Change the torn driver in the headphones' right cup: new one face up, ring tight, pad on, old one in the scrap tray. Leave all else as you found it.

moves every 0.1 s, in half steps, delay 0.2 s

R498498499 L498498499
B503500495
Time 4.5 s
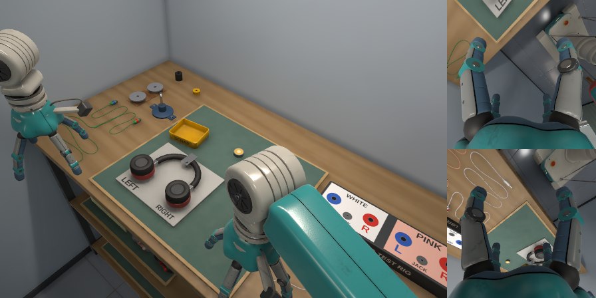C544 R514619306500600500417500556126t500427623i572500623m500572623r428500623e548576243 L418615363500600500582500442126t500573623i573500623m500427623r427500623e346573358

B510500483
B519499465
R505498498 L504498500 B527498450
R505500498 L506498501 B533497441
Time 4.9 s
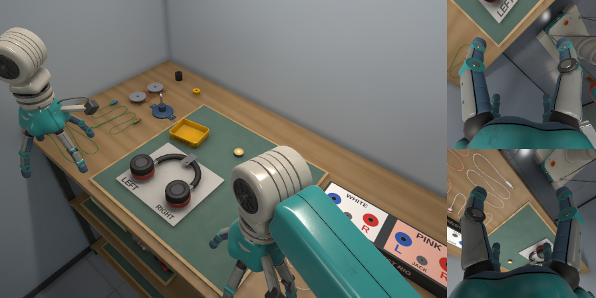C544 R516619306500600500418500558126t500427623i572500623m500572623r428500623e549576243 L421615364500600500581500441126t500573623i573500623m500427623r427500623e349573361

L504498500 B537495439
R500498500 B537493444
B535491456
B529489472
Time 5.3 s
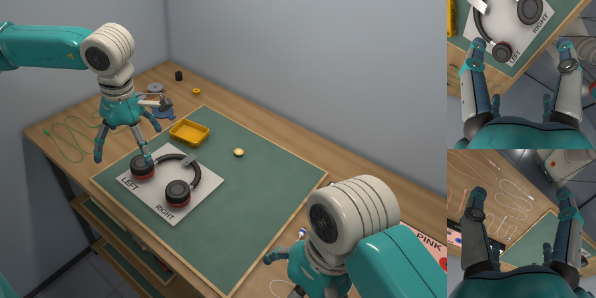C544 R536619296500600500431500573126t500427623i572500623m500572623r428500623e556576228 L454615373500600500567500426126t500573623i573500623m500427623r427500623e384573384

L494496499 B522488486
R496496500 L492496498 B513486502
hold
R491494500
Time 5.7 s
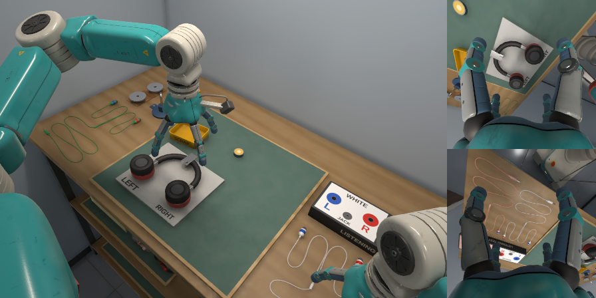C544 R553620287500600500445500583126t500427623i572500623m500572623r428500623e560576217 L485615377500600500554500416126t500573623i573500623m500427623r427500623e416573399

L496496498
hold
hold
hold
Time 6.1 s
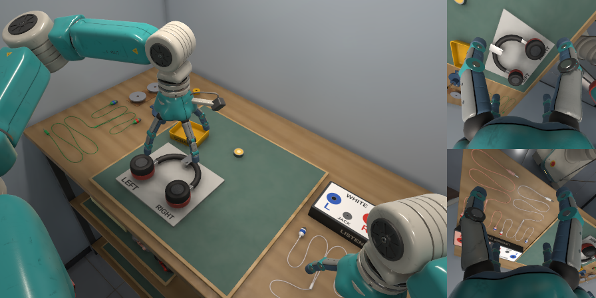C544 R551619291500600500442500581126t500427623i572500623m500572623r428500623e562576221 L480615378500600500557500418126t500573623i573500623m500427623r427500623e411573398

hold
hold
hold
hold
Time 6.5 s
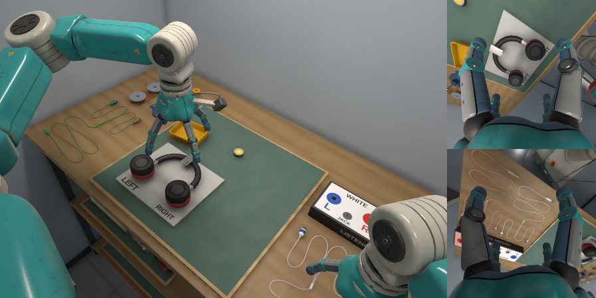C544 R551619291500600500442500582126t500427623i572500623m500572623r428500623e562576221 L481615378500600500557500418126t500573623i573500623m500427623r427500623e412573398

L497502496500518500500t500492500i492500500m500508500r508500500 B500500500
L497506492500538500500t500488500i488500500m500512500r512500500
L494510486500556500500t500489500i489500500m500511500r511500500
R499498502 L496518487500566500500t500491499i489500499m500510499r511500499
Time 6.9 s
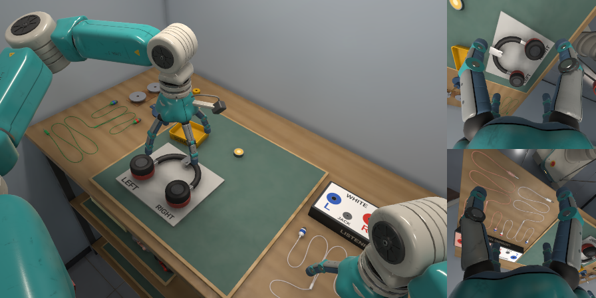C544 R551620290500600500442500582126t500427623i572500623m500572623r428500623e561576220 L480616377500600500548500412123t500568624i568500624m500432624r432500624e411573398

L496526487500570500500t500494500i489500500m500511500r511500500
L493526483500572500500t500495500i489500500m500511500r511500500
L493526483500572500500t500495500i495500500m500505500r505500500
L497526485500572500500t500494500i495500500m500505500r505500500e501512503
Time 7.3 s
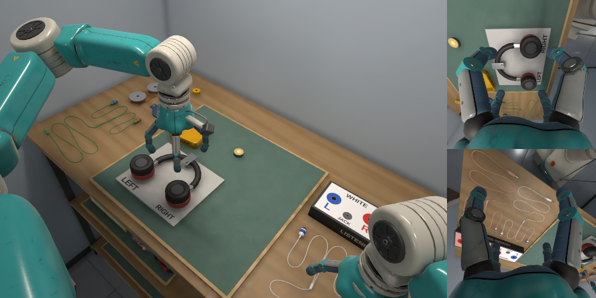C544 R551620290500600500442500582126t500427623i572500623m500572623r428500623e561576220 L480620374500600500500500400098t500557623i554500623m500445623r446500623e412576399

L496528487498572499500t500495500i499500500m500501500r501500500e499510502
L494528486500570500500t500493500i482500498m500518498r518500498
L494528486500570500500t500500499i498500500m500502500r502500500
L496528487500572500500t500497500i493500500m500507500r507500500
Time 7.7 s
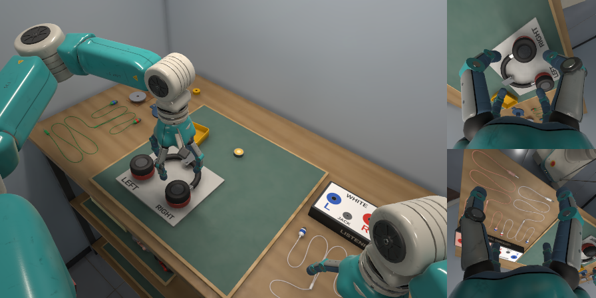C544 R551619290500600500442500582126t500427623i572500623m500572623r428500623e561576220 L479627371500600500448500414086t500551623i549500623m500451623r451500623e413579400

L496528487500572500500t500499500i507500500m500494500r493500500
L496528487500572500500i505500500m500495500r495500500
L497526487498572499500
L498522490498570499500
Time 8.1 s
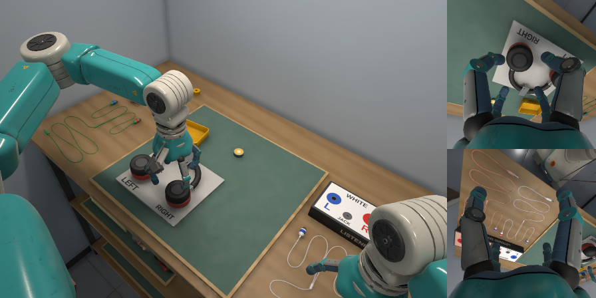C544 R551619291500600500442500582126t500427623i572500623m500572623r428500623e561576221 L478634368500600500411500454078t500548623i544500623m500456623r456500623e413584400

L498516490500560500500
R499496497 L497508492501546498500
L497502496500526500500
L498500499500508500500
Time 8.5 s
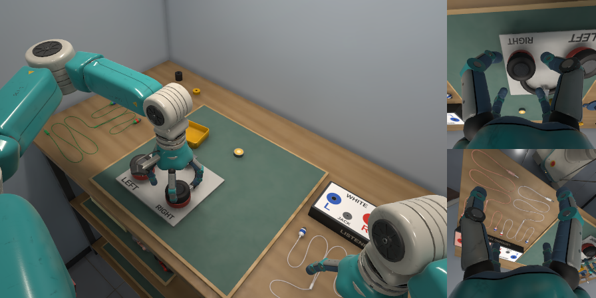C544 R551619291500600500442500582126t500427623i572500623m500572623r428500623e561576221 L478639366500600500400500500081t500547623i547500623m500453623r453500623e414588401

R498498499
hold
hold
hold
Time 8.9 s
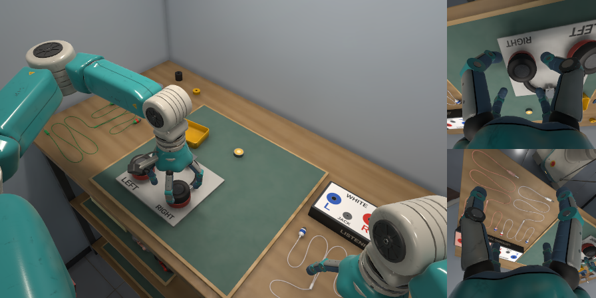C544 R551619290500600500442500582126t500427623i572500623m500572623r428500623e561576220 L478639366500600500400500508082t500547623i547500623m500452623r453500623e414588401

hold
L498494499
L496494498
hold
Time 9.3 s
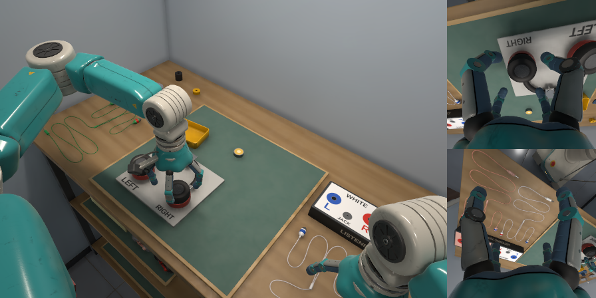C544 R551619290500600500442500582126t500427623i572500623m500572623r428500623e562576220 L478639366500600500400500508082t500547623i547500623m500452623r453500623e414588401

hold
hold
L501504503t500497500i496500500m500504500r504500500
L502510505t500487499i482500498m500518498r518500498e503502499
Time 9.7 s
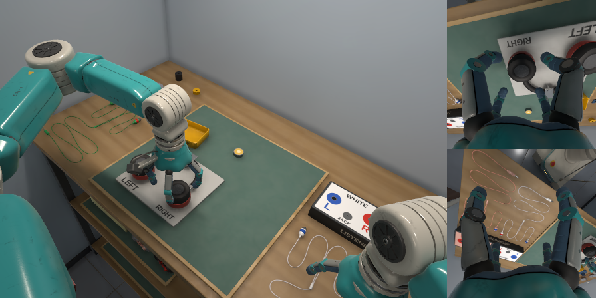C544 R551619290500600500442500582126t500427623i572500623m500572623r428500623e561576220 L478639366500600500400500507082t500547623i547500623m500452623r453500623e414588401

L502518505t500496500i495500500m500505500r505500500e500502500
L503522504t500485497i480500496m500520496r520500496
L502524501t500504501i507500501m500494501r493500501
L500522500t500505501
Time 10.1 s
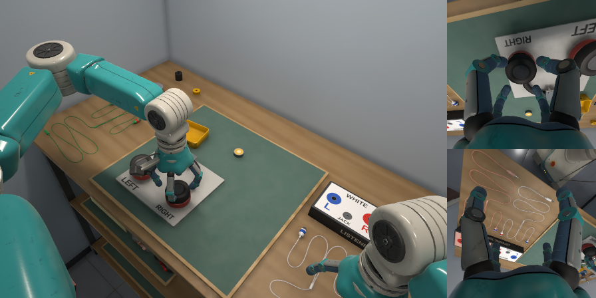C544 R551619290500600500442500582126t500427623i572500623m500572623r428500623e562576220 L478642367500600500400500507064t500540623i538500623m500462623r462500623e414588401

L498516499m500488501
L498510499t500504500m500494500
L498504499i502500500r498500500
hold
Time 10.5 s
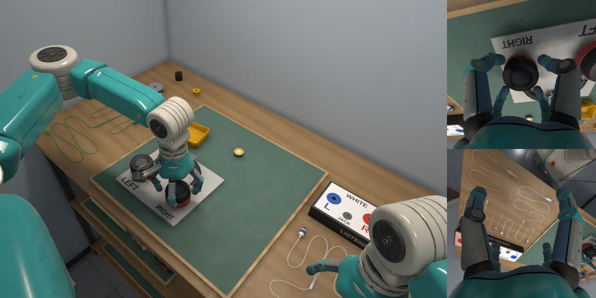C544 R551619291500600500442500582126t500427623i572500623m500572623r428500623e562576220 L479647367500600500400500507072t500543623i543500623m500458623r457500623e414591401

hold
Lt500491500i492500500m500509500r508500500
Lt500488500i488500500m500512500r512500500
Lt500488500i488500500m500512500r512500500
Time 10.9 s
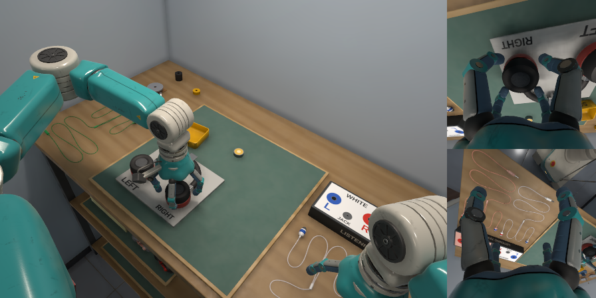C544 R551619290500600500442500582126t500427623i572500623m500572623r428500623e562576220 L479648368500600500400500507074t500544623i544500623m500456623r456500623e414591401

Lt500497499i495500499m500504499r505500499
Lt500489497i483500495m500517495r516500495
Lt500479491i469500486m500531487r529500487
Lt500472487i461500479m500539480r537500480
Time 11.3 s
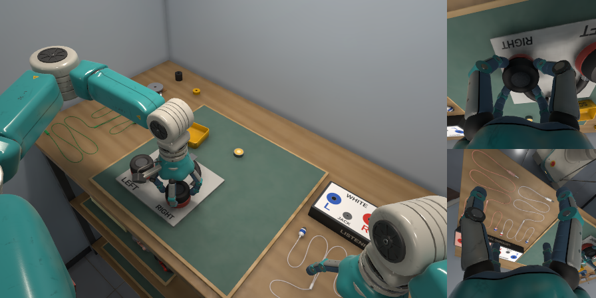C544 R551619290500600500442500582126t500427623i572500623m500572623r428500623e562576220 L479648368500600500400500507056t500534623i535500624m500464623r466500623e414591401

Lr536500481
L498476499t500474488i462500480
L498444499
L498434499
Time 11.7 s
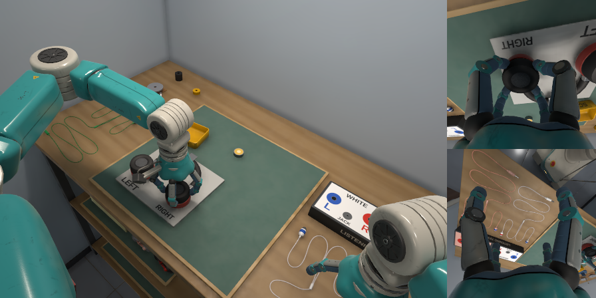C544 R551619291500600500442500582126t500427623i572500623m500572623r428500623e562576220 L479648368500600500400500507052t500532622i534500622m500466622r468500622e414591401

L498458499
L498482499
hold
hold
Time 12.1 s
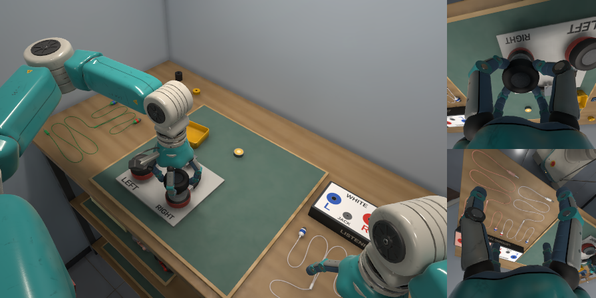C544 R551619290500600500442500582126t500427623i572500623m500572623r428500623e561576220 L478637368500600500400500507052t500532622i534500622m500466622r468500622e414587401

hold
L505502489
L513504475
L520508461
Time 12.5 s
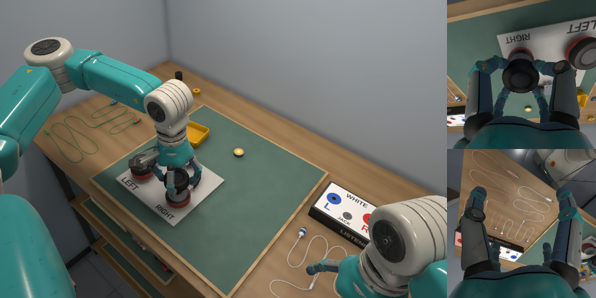C544 R551619291500600500442500582126t500427623i572500623m500572623r428500623e562576220 L479637367500600500400500507052t500532622i534500622m500466622r468500622e414587400

L526512448
L532516438
L536522433
L536532435
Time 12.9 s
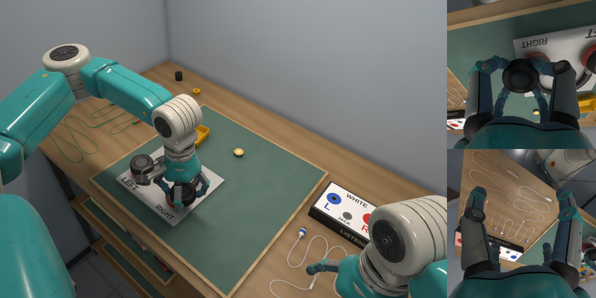C544 R551619291500600500442500582126t500427623i572500623m500572623r428500623e562576220 L484640358500600500400500507052t500532622i534500622m500466622r468500622e422589399

L532540442
L520542461e540524482
L509542478
L503536490
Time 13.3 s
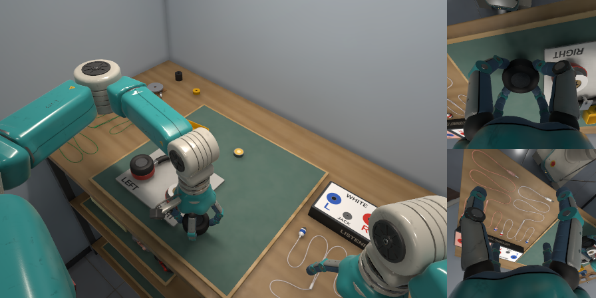C544 R551619290500600500442500582126t500427623i572500623m500572623r428500623e562576220 L491648345500600500400500508052t500532622i534500622m500466622r468500622e437595395

L499526497
L498516499
L498508499
L498502499
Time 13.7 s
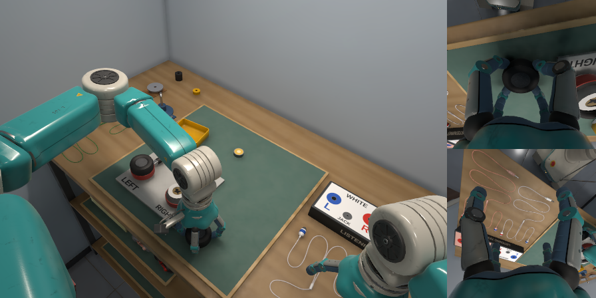C544 R551619291500600500442500582126t500427623i572500623m500572623r428500623e562576220 L492655343500600500400500507052t500532622i534500622m500466622r468500622e440599393

Lt500480492i470499487m501530487r528499488
Lt500493498i489500497m500511497r510500497
Lt500501500i501500500m500499500r499500500
Lt500502500i502500500m500498500r498500500
Lt500503500i503500500m500497500r497500500
Lt500504500i503500500m500497500r497500500
Lt500507500i506500500m500494500r493500500
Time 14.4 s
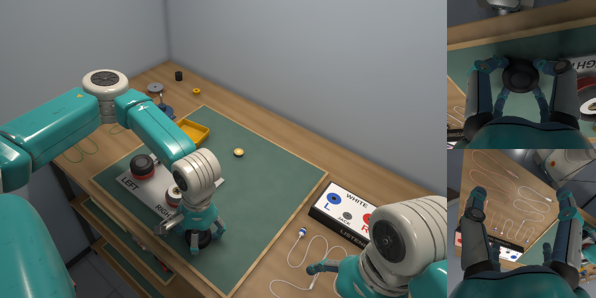C544 R551619290500600500442500582126t500427623i572500623m500572623r428500623e562576220 L492657343500600500400500507057t500534622i536500623m500464623r465500622e440600393

hold
Lt500504501r495500501
hold
L500498500
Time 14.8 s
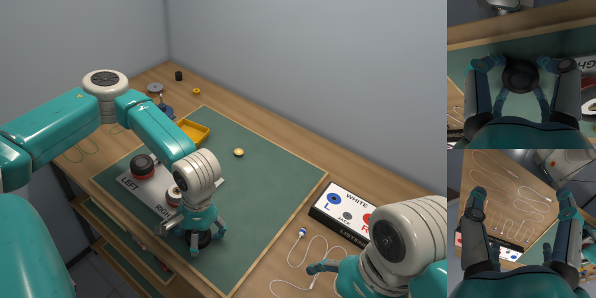C544 R551619290500600500442500582126t500427623i572500623m500572623r428500623e562576220 L492657343500600500400500507069t500541622i541500623m500459623r460500622e440600393

L498504499m500500501
L498508499
hold
hold
hold
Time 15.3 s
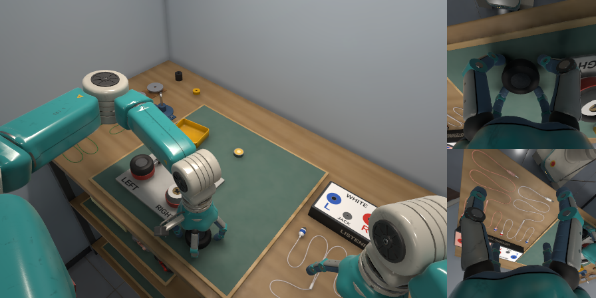C544 R551619290500600500442500582126t500427623i572500623m500572623r428500623e562576220 L492657343500600500400500507071t500542623i542500623m500458623r458500623e440600393

L498490499
L498474499
L498462499
L497458501t500496500i496500501m500504500r504500500
L492456512500504500500t500495500i495500501m500505500r505500500
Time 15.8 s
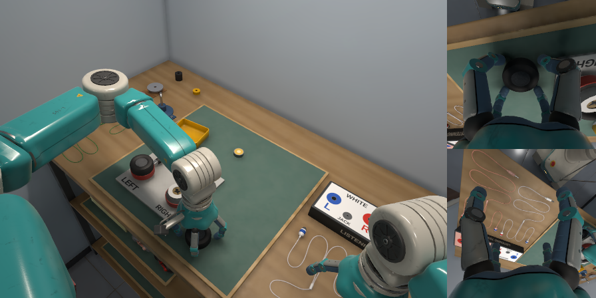C544 R551620291500600500442500582126t500427623i572500623m500572623r428500623e562576220 L492655343500600500400500507071t500542623i542500623m500458623r458500623e440599394

L483456529500510500500t500495500m500505500r505500500
L471464548500512500500t500499500i498500500m500502500r502500500
L461470563500514500500t500493498i490500498m500510498r510500498
L457480570500516500500t500498500i497500500m500503500r503500500
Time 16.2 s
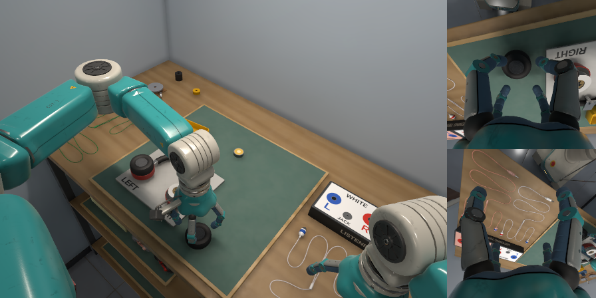C544 R551619290500600500442500582126t500427623i572500623m500572623r428500623e562576220 L491647345500600500400500510064t500538623i539500623m500461624r461500623e437594395

L459488571500516500500t500490498i487500497m500513497r513500497
L465498559502514501500t500502501i502500501m500498501r498500501
L474508543502510501500
L485520521500506500500i506500501m500494501r494500501
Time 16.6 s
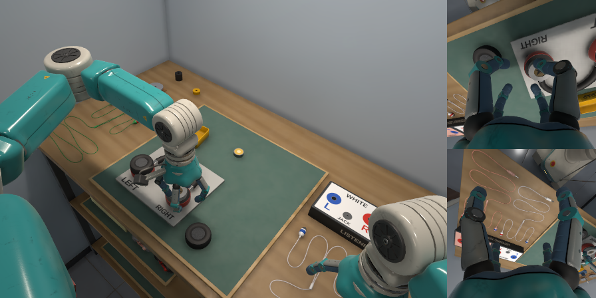C544 R551619291500600500442500582126t500427623i572500623m500572623r428500623e562576220 L482642361500600500403500522051t500533623i532500623m500468623r468500623e420590400

L495524506t500502500
L498520499
L499512497
hold
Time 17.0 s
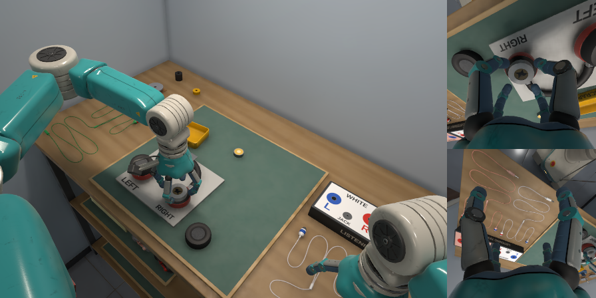C544 R551619291500600500442500582126t500427623i572500623m500572623r428500623e562576220 L479645367500600500404500527056t500535623i534500623m500466623r466500623e414591401

hold
Lt500496500i496500500m500504500r504500500
Lt500488500i488500500m500512500r512500500
Lt500488500m500512500
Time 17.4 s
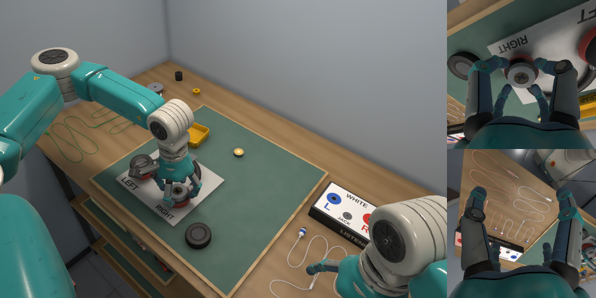C544 R551619290500600500442500582126t500427623i572500623m500572623r428500623e562576220 L479648367500600500404500527057t500535623i535500623m500465623r465500623e414592401

Lt500496500i496500500m500504500r504500500
Lt500495497i491500496m500510496r510500496
Lt500486493i479500490m500522489r522500489
Lt500478488i470500483m500532482r531500482
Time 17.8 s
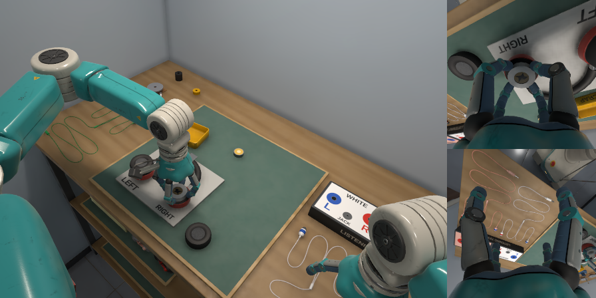C544 R551619290500600500442500582126t500427623i572500623m500572623r428500623e562576220 L479648367500600500404500527043t500527624i528500624m500471624r471500624e414592401

Lt500479490m500530484r530500484
L498496499i472500485
hold
hold
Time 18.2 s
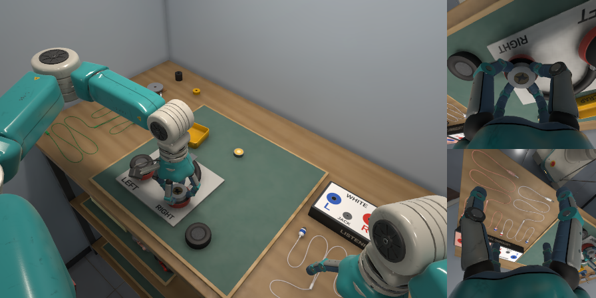C544 R551619291500600500442500582126t500427623i572500623m500572623r428500623e562576220 L479648367500600500404500527039t500526622i526500622m500473622r473500622e414592401

L498496499500456500500
L500496500500410500500e503494499
L500494500500394500500
L500494500500392500500
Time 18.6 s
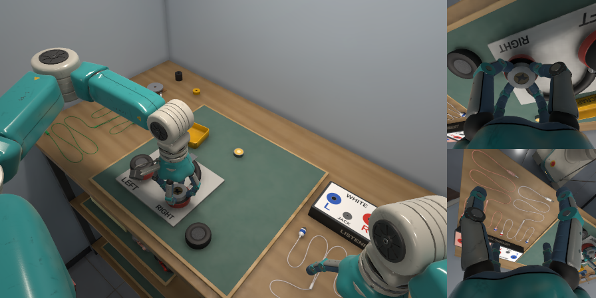C544 R551619291500600500442500582126t500427623i572500623m500572623r428500623e562576220 L479648367500600500401500514039t500526622i526500622m500473622r473500622e414592401

L500496500500392500500
L500496500502392501500
L500496500502392501500
L500494500501392498500e497492501
